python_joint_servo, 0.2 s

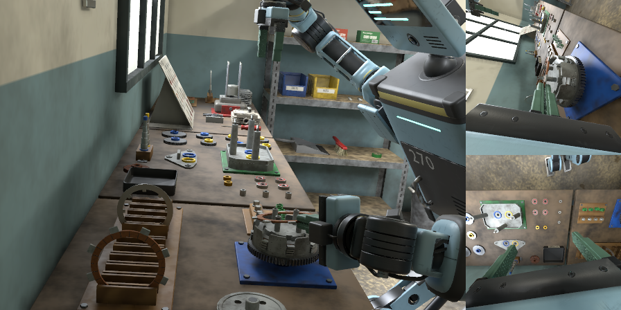R joints 169 49 -97 93 -59 114 -131, 458 -295 362, 0 0 -100, 0 100 0, 110. L joints 75 58 -38 89 140 -65 13, 559 257 110, 16 -96 -21, -3 21 -98, 2. Torso joints 289. Base. Camera 946 1064 434, -28 -93 -24, -96 27 8
right.servo_j([2.942, 0.856, -1.692, 1.617, -1.021, 1.996, -2.290])
right.gripper.move(0.110)
left.servo_j([1.307, 1.018, -0.663, 1.549, 2.439, -1.130, 0.220])
left.gripper.move(0.002)
torso.move(0.289)
base.move(0.000, 0.000, 0.000)

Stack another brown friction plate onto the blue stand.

left.servo_j([1.291, 1.010, -0.662, 1.539, 2.436, -1.130, 0.201])
left.gripper.move(0.000)
